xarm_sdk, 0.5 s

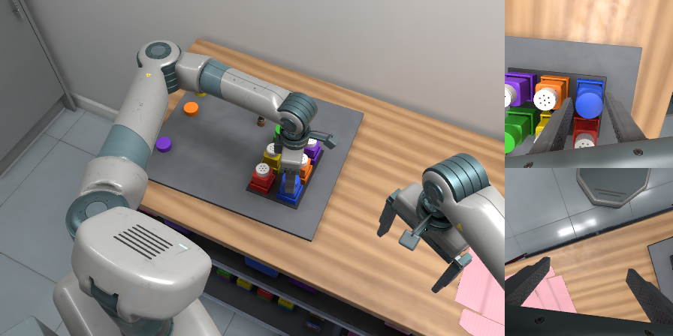R 509 -115 1098, 0 0 -100, 0 100 0, 128. L 530 249 896, 0 0 -100, -73 -68 0, 53. Base. Camera 68 -253 1958, 31 46 -83, 81 -59 -2
right.set_servo_cartesian([509.4, -115.4, 1097.8, -179.9, -0.1, 180.0])
right.set_gripper_position(850)
left.set_servo_cartesian([529.7, 248.5, 895.6, 180.0, 0.0, -47.2])
left.set_gripper_position(355)
base.move(0.0, 0.0, 0.0)

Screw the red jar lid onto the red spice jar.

right.set_servo_cartesian([509.5, -115.3, 1097.9, -179.9, -0.1, 180.0])
left.set_servo_cartesian([530.0, 250.6, 912.7, 180.3, 0.0, -47.4])
left.set_gripper_position(354)
